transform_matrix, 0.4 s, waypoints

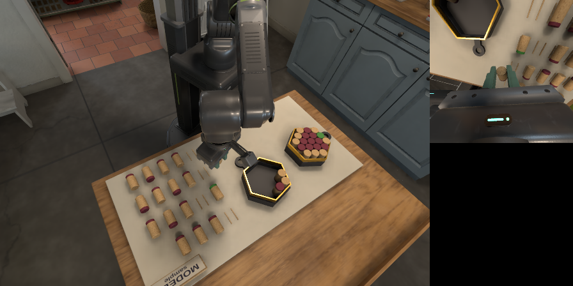R 401 -436 97, -1 13 -99, -2 -99 -13, 22. Base. Camera 565 -695 632, -32 45 -83, 77 63 4
matrix: 1.000 -0.015 -0.014 0.401 -0.013 -0.992 0.127 -0.436 -0.016 -0.127 -0.992 0.097; gripper: 0.022
base: 0.000 0.000 0.000

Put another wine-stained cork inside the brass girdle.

matrix: 0.916 0.201 0.347 0.467 0.150 -0.974 0.167 -0.428 0.372 -0.101 -0.923 0.123; gripper: 0.000
